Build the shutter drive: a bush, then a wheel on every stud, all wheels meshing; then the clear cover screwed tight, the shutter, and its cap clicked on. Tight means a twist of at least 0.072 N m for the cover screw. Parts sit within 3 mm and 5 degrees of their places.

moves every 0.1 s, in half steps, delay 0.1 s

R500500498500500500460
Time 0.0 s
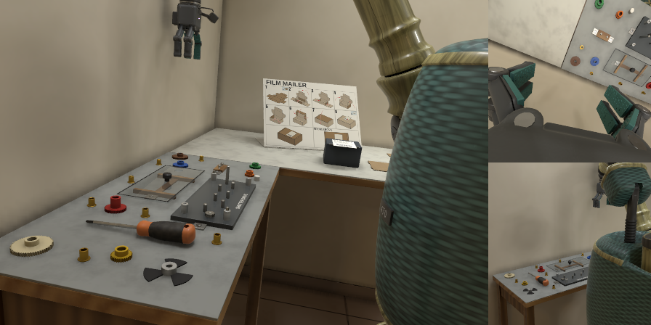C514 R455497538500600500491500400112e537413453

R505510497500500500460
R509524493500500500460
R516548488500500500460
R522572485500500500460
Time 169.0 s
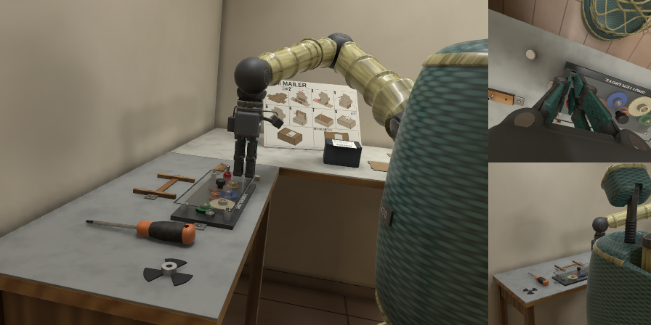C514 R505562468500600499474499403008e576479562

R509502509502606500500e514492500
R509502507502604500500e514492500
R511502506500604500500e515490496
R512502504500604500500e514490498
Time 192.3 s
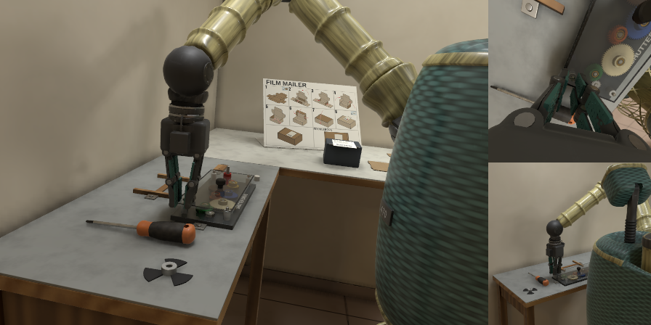C514 R475562411500600500600500492015e522443504

R511502506498390500500e490548543
R509502505500392500500e490548541
R509502507500394498500e491546537
R507502509500394498500e493544535
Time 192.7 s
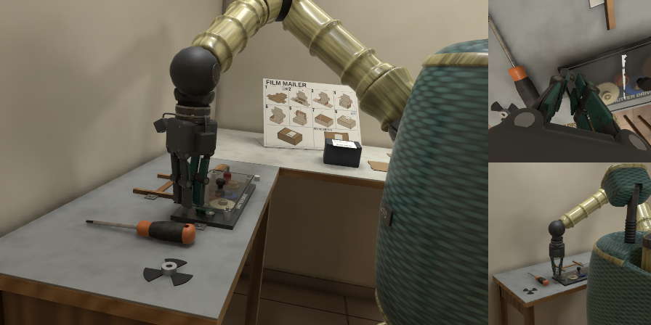C514 R478562413500600500564500577015e519454514

R503502508500408500500e496536528
R503502508500430500493e497528520
R502502502500478498500
R499502496500532498500
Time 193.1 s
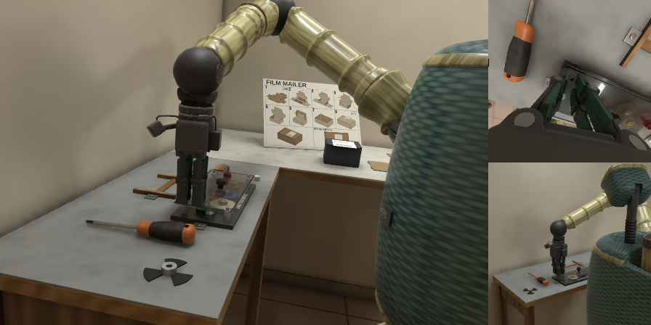C514 R479562414499600500507500600015e519462520

R497502492500572500500e503472476
R496502489502596500500e502464470
R494502489502606500500e503458464
R491502491502608500500e506454460
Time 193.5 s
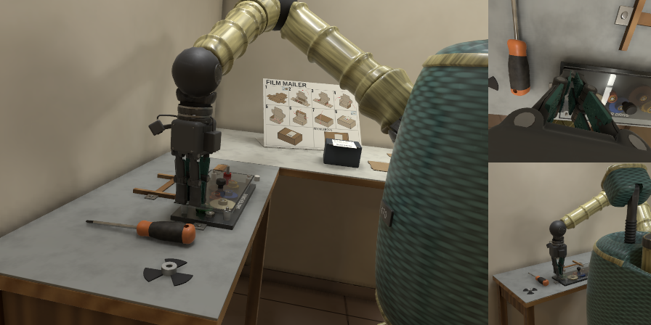C514 R479562414500600500536500593008e519457516

R489502492500610502500e508452459
R487502494500610502500e510452457
R486502498502610500500e511450453
R484502500502612500500e515448450
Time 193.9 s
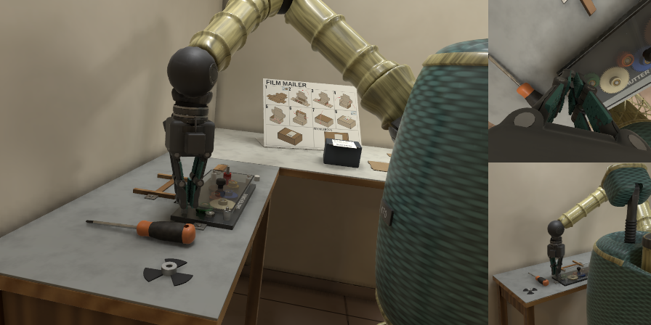C514 R477562412500600499596500528008e521447508

R485502504502616500500e518444446
R485502506502618502500e521444442
R487502508502616502500e523444439
R488502510502614500500e526444433
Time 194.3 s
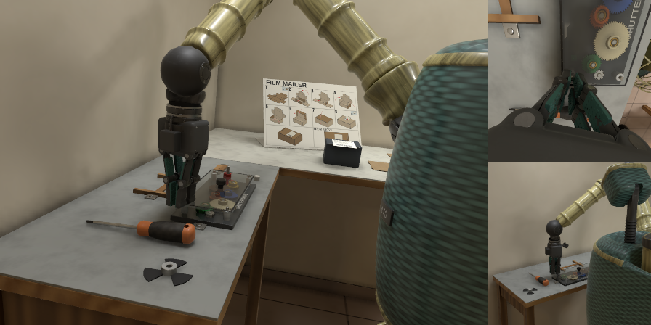C514 R474562412500600499584499445008e525436497

R490502513502616500500e529442427
R494502515504616501500e530444421
R498502516502614500500e532446416
R500502516502616500500e535448410
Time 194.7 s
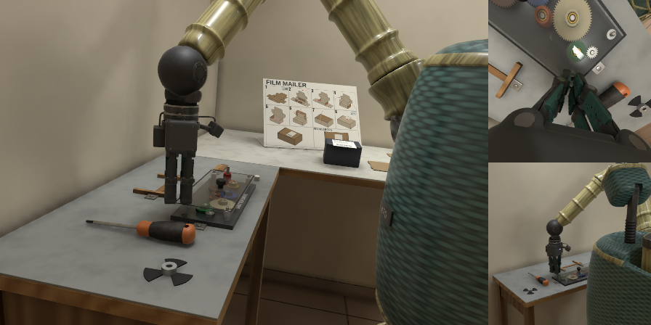C514 R473562414500600499513499401009e531424483

R502502514504616501500e532452406
R506500513504616501500e533456402
R508500511502616500500e533460398
R511500510502614500500e534468394
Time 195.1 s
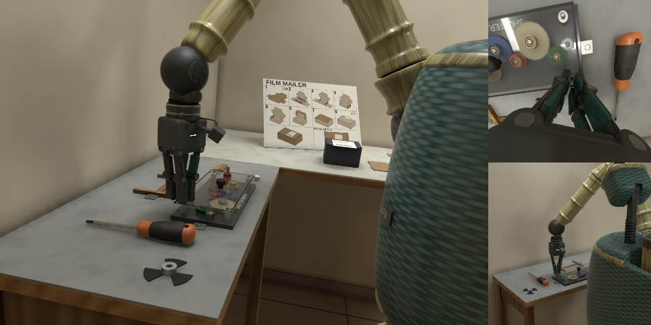C514 R474562417500600499432500426009e538414465

R511500506504614501497e532476393
R512500504504616501506
R512500502502616500500
R510500497502614500500e525494395
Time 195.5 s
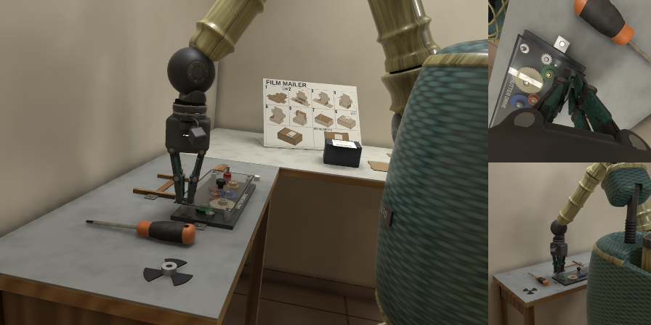C514 R476562418500600499400500504008e545409443

R508500497502606500500
R505500497502586500500
R500500498502558500500
R498500500502528500500
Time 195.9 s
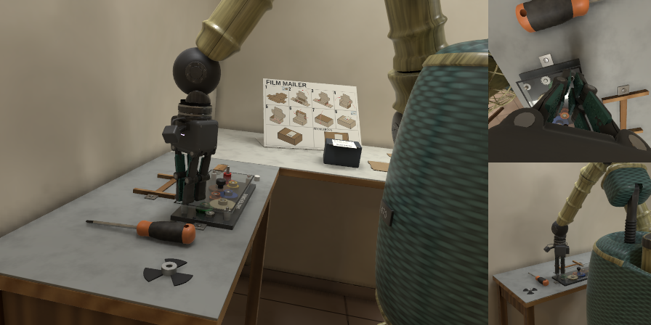C514 R479562417500600499430501572008e550408423

hold
hold
R495500505500474500510
R491500507500442500507e486496557
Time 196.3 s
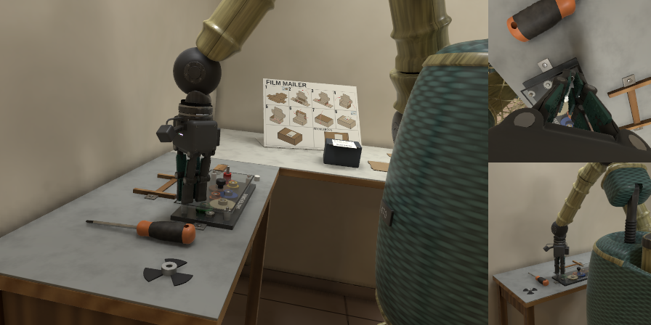C514 R479562416500600500440500580008e551408419

R489500508500414500500e480498582
R489502506500394500500e474502595
R488500502500384500500e471508599
R486500500500384500500e469514601
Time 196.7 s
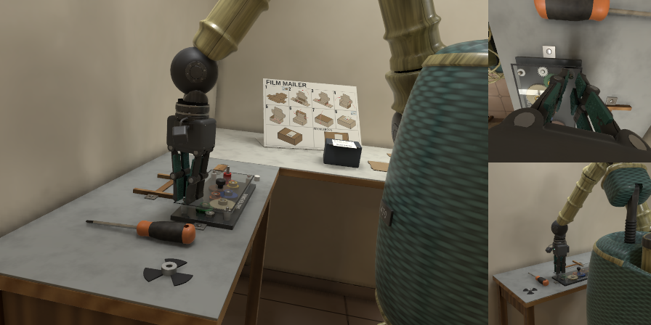C514 R477562418500600500405500531016e547408436

R486502496500386498500e469520601
R489502494500386498500e467526598
R489502492500384500500e468532596
R492502489500384500500e464536594
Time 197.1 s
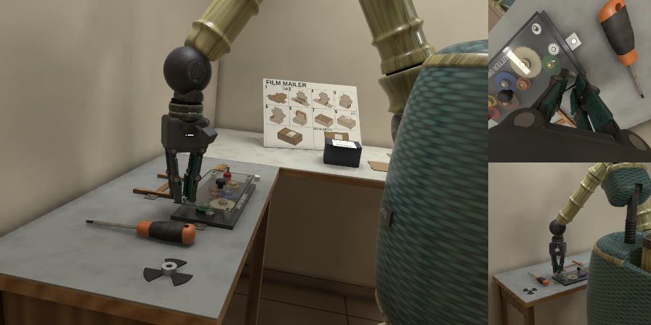C514 R474562418500600500410500456016e540412458

R494502487500384498500
R496502487500384498500
R500504486498384498500e467552586
R504504486498386498500e466558582
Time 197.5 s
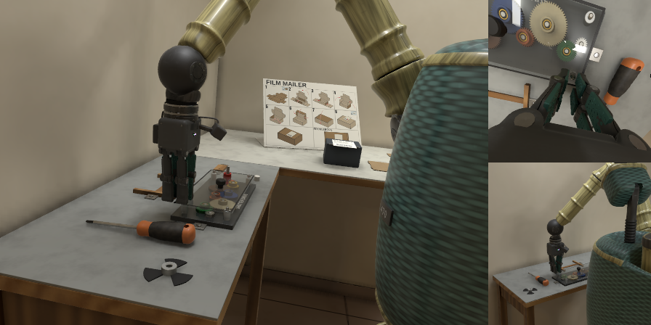C514 R472562415500600500489500401015e533421477

R506504487500384500500e467558574
R508504487500384500500e468556566
R512504490500384498500e471556558
R513504492500384498500e474556555
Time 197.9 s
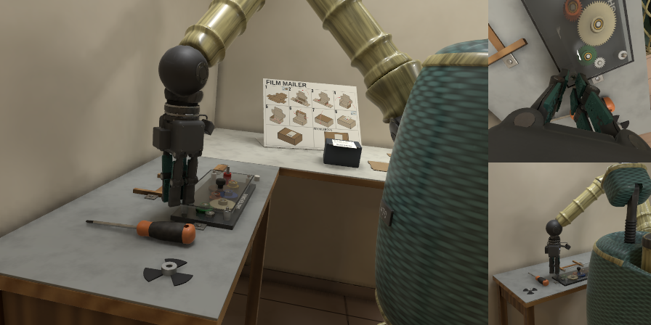C514 R473562412500600500569500428016e526433494

R513504494500388498500e476556551
R514504498500390498500e481552546
R514504500500388498500e485550544
R514504502500388498500e486550542
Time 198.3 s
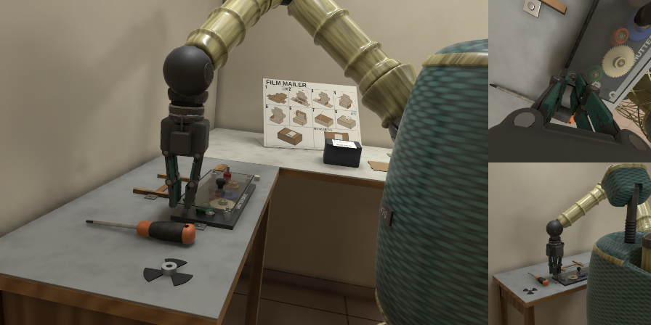C514 R476562411500600500600500505015e521445506

R511506506498392498500e488548541
R511506508498394498500e491546537
R511506508500404498500e493540531
R507506505500422498493e493532523
